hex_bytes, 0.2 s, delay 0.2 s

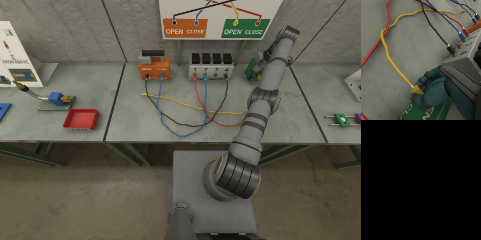R 420 563 555, 47 88 5, -88 47 0, 14, tips 15 27 104, 19 54 105, 4 54 105. Base. Head 0 62. Camera 617, 0 88 47, 100 0 0

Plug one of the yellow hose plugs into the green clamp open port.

800800800800800800A247F97FD8017F37FD801800800800800800800800800
